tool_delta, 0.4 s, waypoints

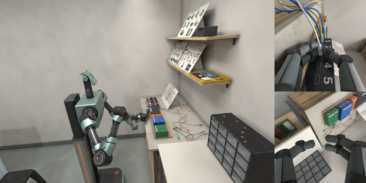R -48 652 981, 49 77 41, 14 -53 83, 21, tips 0 -20 130, 12 19 131, -12 18 130. L 62 933 1701, 26 14 96, 16 -98 10, 2, tips 0 9 146, 12 -10 147, -12 -9 147. Base. Camera 1800, -3 35 93, 100 8 0

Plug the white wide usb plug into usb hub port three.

R500500500500500500499t500500500i500500500m500501500 L494501501497500501498t500480489i500516493m500516493 B500500500
